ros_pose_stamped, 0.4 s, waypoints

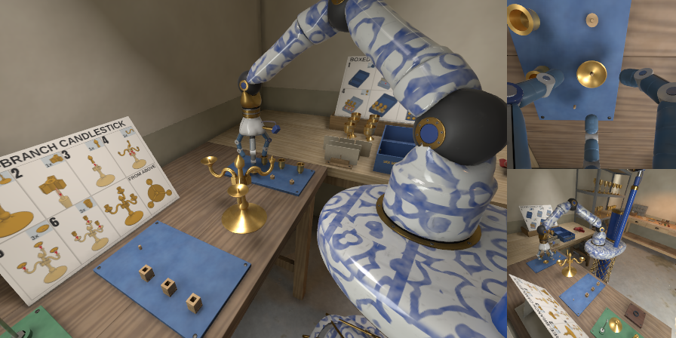R 582 -120 885, 1 -1 -100, 33 94 -1, 72, tips 0 -44 147, 38 22 146, -38 22 146. Base. Camera 65 452 1274, 58 -64 -50, -76 -65 -5
pose: {position: {x: 0.5824, y: -0.1200, z: 0.8848}, orientation: {x: 0.167, y: 0.986, z: -0.003, w: 0.004}}
gripper: {position: 0.0717}
thumb: {thumb_x: 0.0000, thumb_y: -0.0439, thumb_z: 0.1466}
index: {index_x: 0.0380, index_y: 0.0219, index_z: 0.1463}
middle: {middle_x: -0.0379, middle_y: 0.0219, middle_z: 0.1464}
base: {forward: 0.0000, left: 0.0000, turn_left: 0.000}

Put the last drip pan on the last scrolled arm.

pose: {position: {x: 0.5824, y: -0.1190, z: 0.8613}, orientation: {x: 0.168, y: 0.986, z: -0.004, w: 0.004}}
gripper: {position: 0.0604}
thumb: {thumb_x: 0.0000, thumb_y: -0.0366, thumb_z: 0.1467}
index: {index_x: 0.0328, index_y: 0.0192, index_z: 0.1463}
middle: {middle_x: -0.0327, middle_y: 0.0192, middle_z: 0.1465}
base: {forward: 0.0001, left: -0.0001, turn_left: 0.000}
